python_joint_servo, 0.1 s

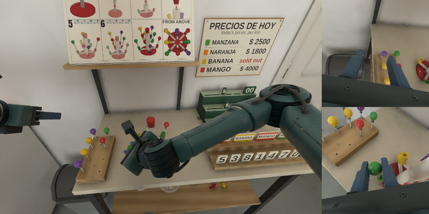R joints 90 18 -105 124 -152 68 64, 414 71 120, 63 45 -63, 74 -59 32, 24. L joints 75 87 -65 130 -113 56 39, 470 316 236, 75 -16 -64, -20 -98 1, 46. Torso joints 373. Base. Head -5 35. Camera 117 -7 497, 81 -7 -58, -8 -100 0
right.servo_j([1.562, 0.318, -1.840, 2.170, -2.654, 1.186, 1.126])
right.gripper.move(0.024)
left.servo_j([1.303, 1.522, -1.133, 2.272, -1.968, 0.975, 0.675])
left.gripper.move(0.046)
torso.move(0.373)
base.move(0.000, 0.000, 0.000)
head.move(-0.083, 0.614)

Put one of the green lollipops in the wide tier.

right.servo_j([1.554, 0.312, -1.851, 2.162, -2.671, 1.193, 1.123])
right.gripper.move(0.019)
